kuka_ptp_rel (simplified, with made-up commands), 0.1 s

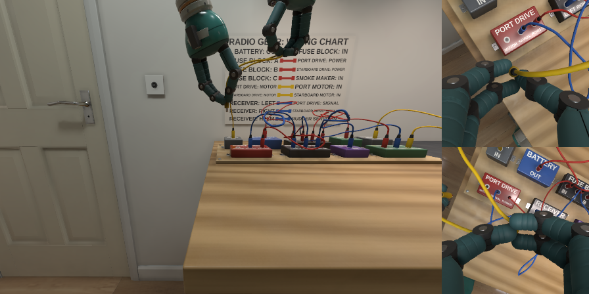R joints 142 65 -89 90 109 -84 116, 569 -138 254, 29 10 -95, 48 -87 6, 0, tips 0 -8 129, 12 3 130, -12 3 130. L joints 135 55 -90 100 -75 61 -49, 540 -9 163, 26 -34 -90, -56 -82 15, 0, tips 0 8 145, 12 -12 147, -12 -2 144. Torso joints 396. Base. Head 0 13. Camera 191 0 125, 98 0 -22, 0 -100 0

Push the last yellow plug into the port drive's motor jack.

R: PTP_REL {A1 -1.34, A2 0.01, A3 -0.20, A4 -0.17, A5 -0.79, A6 0.62, A7 -1.60}
L: PTP_REL {A1 -0.43, A2 -1.98, A3 -0.91, A4 -1.31, A5 -1.29, A6 0.05, A7 1.48}
